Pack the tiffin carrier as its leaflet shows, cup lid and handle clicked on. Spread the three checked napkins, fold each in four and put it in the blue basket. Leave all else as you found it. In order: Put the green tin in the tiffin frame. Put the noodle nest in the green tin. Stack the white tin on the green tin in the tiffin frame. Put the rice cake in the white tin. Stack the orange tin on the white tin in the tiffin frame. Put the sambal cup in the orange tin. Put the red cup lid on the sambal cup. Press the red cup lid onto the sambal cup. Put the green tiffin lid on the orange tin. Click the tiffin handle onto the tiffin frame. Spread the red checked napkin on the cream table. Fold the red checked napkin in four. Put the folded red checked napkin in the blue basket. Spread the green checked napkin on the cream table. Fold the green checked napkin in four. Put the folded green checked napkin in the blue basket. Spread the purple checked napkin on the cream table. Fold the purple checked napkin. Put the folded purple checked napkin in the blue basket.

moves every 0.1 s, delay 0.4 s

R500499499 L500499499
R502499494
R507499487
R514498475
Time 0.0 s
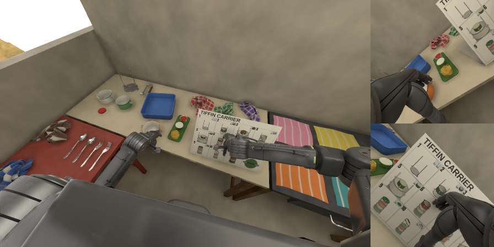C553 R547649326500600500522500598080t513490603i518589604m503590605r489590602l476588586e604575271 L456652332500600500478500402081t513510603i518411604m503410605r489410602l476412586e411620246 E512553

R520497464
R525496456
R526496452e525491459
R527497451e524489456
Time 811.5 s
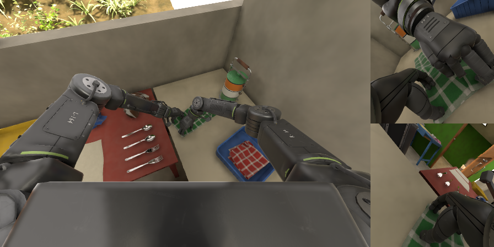C560 R497668336499600500419499442046t512510604i520568605m505568605r492534556l482533550e559589304 L483668355500600501419500442046t512490604i520431605m505431605r492466555l482467550e426567313 E500560

hold
Lt501499501m500499501
Rt501501500
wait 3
Lt502499500
R501502499t500503500i500499500m500499500 Lt501501500m500501500
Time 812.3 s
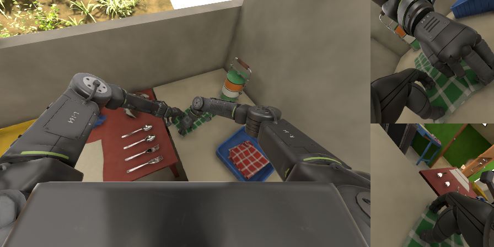C560 R497668336499600500419499441046t512510604i520569605m505568605r492534556l482533550e559589304 L483668355500600501419500442046t512490605i520431605m506432605r492466555l482467550e426567313 E500560

R502502500t501510499i500495500m500495499r500500498l500500499 L501502500t501494499i500504500m500504499
R503502501t501517498i499492500m500492499l501500498 L502502501t501487498i500507499m500507498r500500498l500500498
R503502501t501520497i499491499m500491498r500500497 L502502501t502481497i499510499m500510498l501500498
R503502501t501517497i499491499m500492499l501500498 L502502501t502482497i499509499m500509499r500500497
R503502501t501512497i500490498m500492498r500500498l500500498 L503502501t501486497i499508499m499508499l501499498
R504502501t501507498i500492499m500493499r500500498l500500498 L503502501t500491498i500508499m499507499r500500498
R504501501t500505499i500493499m500494499r500500498l500500498 L502501501t500493498i500507499m500506499r500500498l500500498
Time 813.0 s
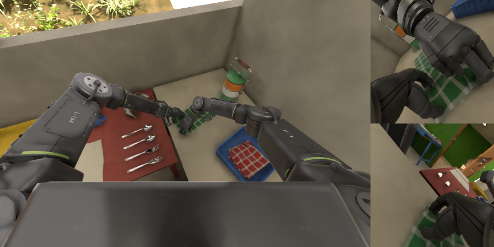C560 R498668336499600500419499441026t513523603i519563605m505561604r492534554l483533548e559589304 L484668355500600500419500442031t513481604i520438604m506438604r492466554l482467548e427567313 E500560

R504501500t500504499i500495500m500495500r500500498 L502502501t500495499i500506499m500505499r500500498l500500498
R504502501t500505499i500495500m500495500r500500498l500501498 L502502501t500495499i500505499m500505499r500500498
R504502501t500505499r500500498 L502502501t500495499i500505500m500505499r500500498l500500498
R504502501t500506498i500495499m500495499l500501498 L502502501r500499498l500499498
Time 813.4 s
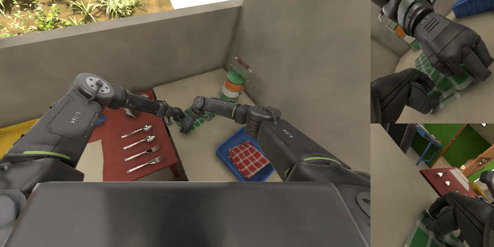C560 R498668336499600499419499442006t514534600i519553603m505553603r492533551l482533546e559590304 L485668356500600501419500442007t514467601i519447603m505447603r492466551l483467546e428567313 E500560

R504503501t500507498m500494498r499501499 L502502501t500494499i500504500m500504500
Rt501508498i499495499l500501499 L502503501t500493498i499504499m500504499
R503503501r500501499 Li499504499m500505499r500499499l500499499
R504503501i499495499m499494498r500501499 L502503500t500491497i499505499m500505498
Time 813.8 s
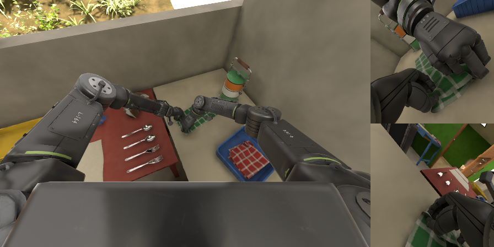C560 R499668337499600499419499442003t514535601i519550604m505551604r492533549l482534544e559590304 L486668357500600501419501442001t514465601i519452603m505451602r492466549l482466544e429568314 E500560

Rt501509497i499494499r500501499 L502502501
R504503501m499493498 Lm499505498r499499499
Rr500501499 L502503501t501490496m499506498
Rt501510496i499493498
